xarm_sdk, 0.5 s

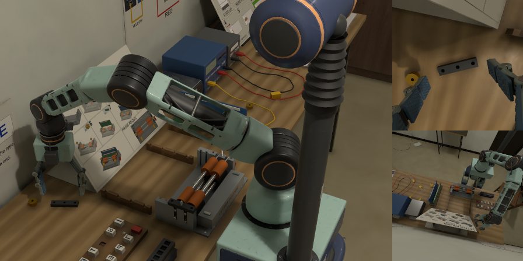R 630 64 61, 0 0 -100, -89 -45 0, 98. Base. Camera -280 976 1150, 38 -72 -58, -88 -47 0
arm.set_servo_cartesian([630.4, 64.3, 60.8, -179.8, 0.0, -63.3])
arm.set_gripper_position(606)
base.move(0.0, 0.0, 0.0)

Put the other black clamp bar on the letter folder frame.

arm.set_servo_cartesian([630.1, 64.4, 21.1, -179.8, 0.0, -63.9])
base.move(0.0, -0.1, 0.0)
